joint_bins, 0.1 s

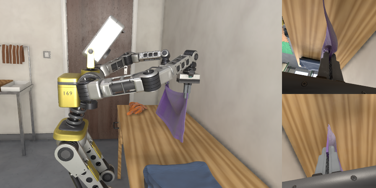R joints 103 20 -77 56 -90 111 -54, 553 -159 1093, 0 0 -100, -100 -3 0, 3. L joints 115 41 -105 66 131 -87 117, 539 209 1094, 2 -47 -88, 100 3 0, 3. Torso joints 377. Base. Camera 167 -1209 1363, 13 96 -24, 99 -12 5

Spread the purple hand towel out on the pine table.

128 128 128 128 128 128 128 1 128 128 128 128 128 128 128 3 128 128 128 128
